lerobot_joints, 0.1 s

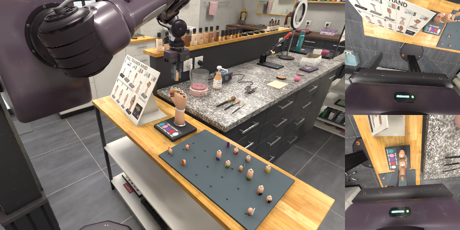R joints 110 -6 -122 57 -71 34 70, 581 12 1111, 0 0 -100, 99 -12 0, 18. L joints 154 40 -136 109 -79 43 143, 443 246 1278, 0 0 -100, 0 -100 0, 110. Torso joints 859. Base. Camera -78 -618 1437, 61 61 -51, 71 -71 1
{"right_j1.pos": 109.6, "right_j2.pos": -5.6, "right_j3.pos": -122.4, "right_j4.pos": 57.4, "right_j5.pos": -70.8, "right_j6.pos": 34.5, "right_j7.pos": 70.4, "right_grip.pos": 16, "left_j1.pos": 154.3, "left_j2.pos": 39.9, "left_j3.pos": -136.0, "left_j4.pos": 108.6, "left_j5.pos": -79.2, "left_j6.pos": 43.0, "left_j7.pos": 143.2, "left_grip.pos": 100, "t1.pos": 859.0, "forward.pos": 0.0, "left.pos": 0.0, "turn_left.pos": 0.0}

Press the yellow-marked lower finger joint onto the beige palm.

{"right_j1.pos": 109.1, "right_j2.pos": -5.7, "right_j3.pos": -122.5, "right_j4.pos": 57.1, "right_j5.pos": -70.5, "right_j6.pos": 34.1, "right_j7.pos": 70.4, "right_grip.pos": 0, "left_j1.pos": 154.2, "left_j2.pos": 39.9, "left_j3.pos": -136.0, "left_j4.pos": 108.6, "left_j5.pos": -79.2, "left_j6.pos": 43.0, "left_j7.pos": 143.1, "left_grip.pos": 100, "t1.pos": 858.9, "forward.pos": 0.0, "left.pos": 0.0, "turn_left.pos": 0.0}
